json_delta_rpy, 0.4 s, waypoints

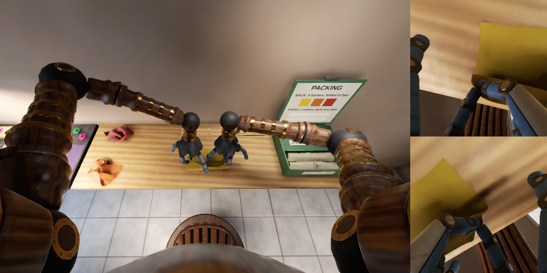R 478 -115 76, -20 -4 -98, -96 -17 20, 0, tips 0 -10 177, 115 0 177, 0 8 176, -115 0 177. L 482 91 76, -17 11 -98, 81 -55 -20, 0, tips 0 10 178, 116 0 177, 0 -8 178, -116 0 177. Base. Head 0 56. Camera 109 -1 871, 55 0 -83, 0 -100 0

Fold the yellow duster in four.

{"right": {"position": {"x": 34.8, "y": -1.5, "z": -14.2}, "rotation": {"roll": -0.4, "pitch": 4.2, "yaw": 0.0}, "thumb": {"thumb_x": 0.0, "thumb_y": 15.5, "thumb_z": -9.9}, "index": {"index_x": 0.1, "index_y": 0.0, "index_z": -0.1}, "middle": {"middle_x": -0.1, "middle_y": -22.9, "middle_z": -16.2}, "ring": {"ring_x": -0.2, "ring_y": 0.0, "ring_z": -0.3}}, "left": {"position": {"x": 36.8, "y": 1.2, "z": -13.9}, "rotation": {"roll": 2.8, "pitch": 3.1, "yaw": 0.1}, "thumb": {"thumb_x": 0.0, "thumb_y": -19.1, "thumb_z": -12.4}, "index": {"index_x": -0.3, "index_y": 0.0, "index_z": 0.1}, "middle": {"middle_x": 0.2, "middle_y": 26.4, "middle_z": -19.2}, "ring": {"ring_x": 0.4, "ring_y": 0.0, "ring_z": 0.2}}, "base": {"forward": 0.1, "left": 0.0, "turn_left": 0.0}}
